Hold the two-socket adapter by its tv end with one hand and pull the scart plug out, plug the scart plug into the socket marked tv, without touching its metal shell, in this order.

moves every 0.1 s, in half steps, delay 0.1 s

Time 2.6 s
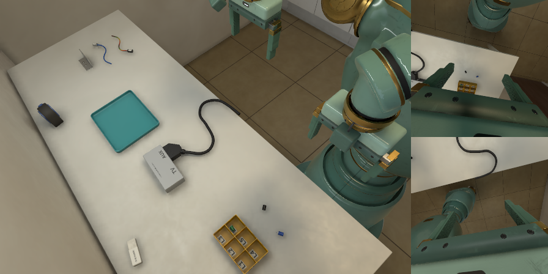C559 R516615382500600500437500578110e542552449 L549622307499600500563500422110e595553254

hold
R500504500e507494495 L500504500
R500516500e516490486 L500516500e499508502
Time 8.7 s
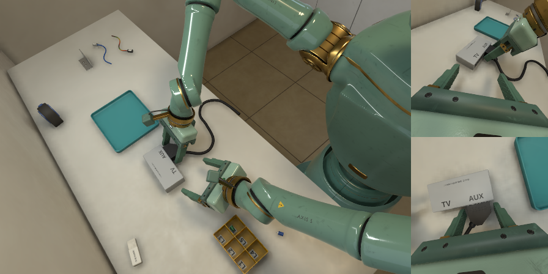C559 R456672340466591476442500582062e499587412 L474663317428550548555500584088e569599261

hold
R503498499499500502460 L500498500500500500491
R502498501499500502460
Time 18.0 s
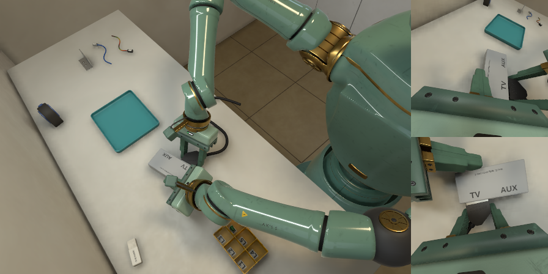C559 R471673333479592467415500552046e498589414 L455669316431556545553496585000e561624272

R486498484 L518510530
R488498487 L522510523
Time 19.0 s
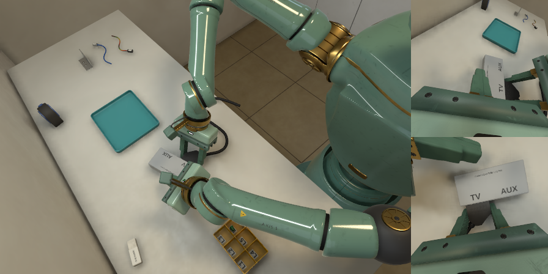C559 R471673333479592466415500552046e498590415 L454661315433557547555495584000e561621272

hold
hold
R502498501500500500539 L502498501500500500540
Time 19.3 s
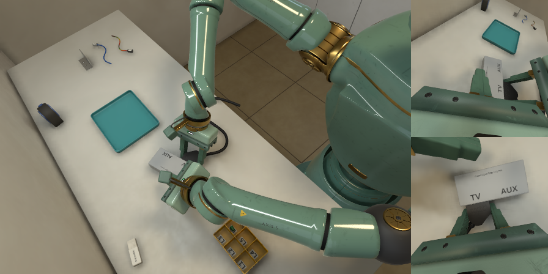C559 R471673333479592466415500552046e498590415 L454661315433557547555495584000e561621272

L502498501500500500540
L502500501500500500540
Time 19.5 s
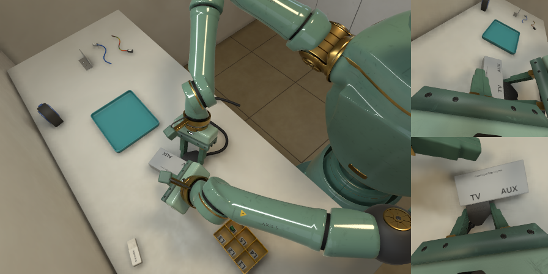C559 R471673333479592466415500552069e498590415 L454661315433557547555495584019e561621272

L502500501500500500540
L500498500500500500532
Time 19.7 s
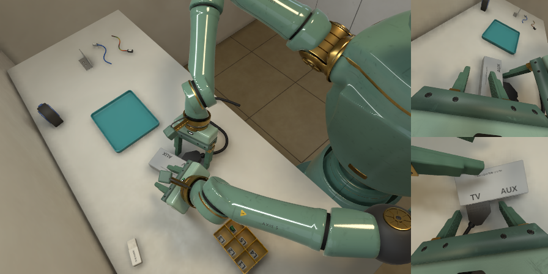C559 R471673333479592466415500552085e498590415 L454661316433557547555495584058e561621272

L500498500
R502496501 L504496500
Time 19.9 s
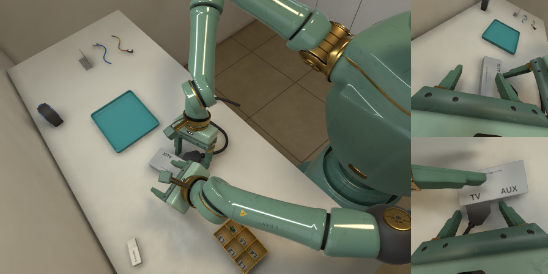C559 R471673333479592466415500552085e498590415 L454661315433557547555495584075e561621272

R503484504e505500512 L513484496
R503468508e511498519 L525470490
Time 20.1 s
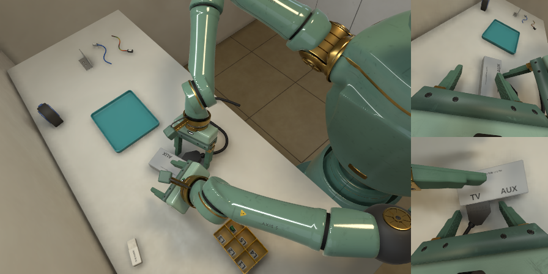C559 R471672333479592466415500552085e499590416 L455661315433557548555495584075e561620270

R501446512e519492525 L540466487
R497432519e526490533 L551470483
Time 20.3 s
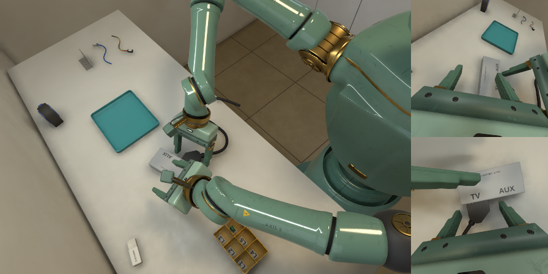C559 R471668334479592466415500552085e501589419 L458657314433557547555495584075e564614265

R491428527e526496536 L557478482
R482432531 L555482481
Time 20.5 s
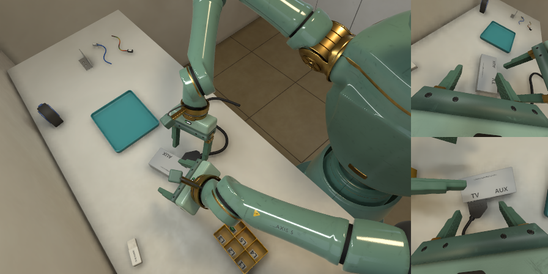C559 R470658338479591466415500552085e504589423 L465654312433557547554495584075e567607259

R475446532 L548484484
R475464527 L538488488
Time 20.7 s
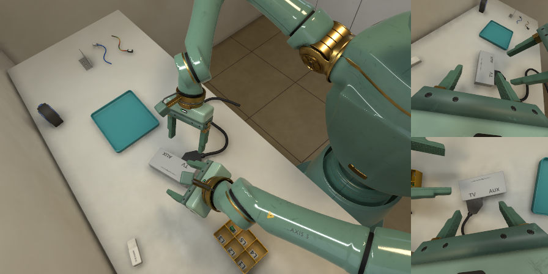C559 R468653340479591465415500552085e505589426 L469652310433557547554495584075e570602255

R483484516 L522494493
R493494505
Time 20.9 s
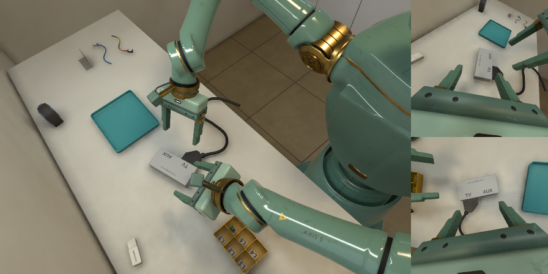C559 R465650343479591465415500552085e506590427 L473651309433557548555495584075e572599254

hold
hold
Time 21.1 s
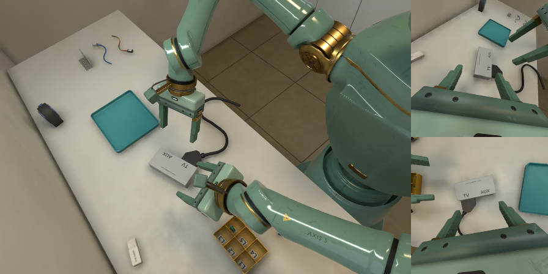C559 R465650343479592466415500552085e506590427 L473651309433557548555495584075e572599253

hold
hold
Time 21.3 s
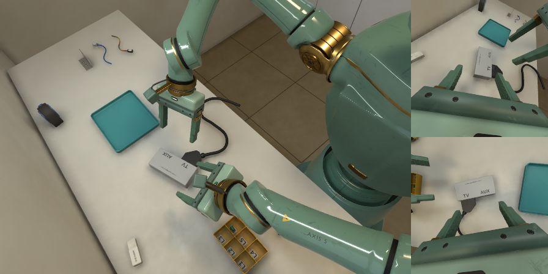C559 R465650343479592466415500552085e506590427 L473651309433557548555495583075e572600253

hold
hold
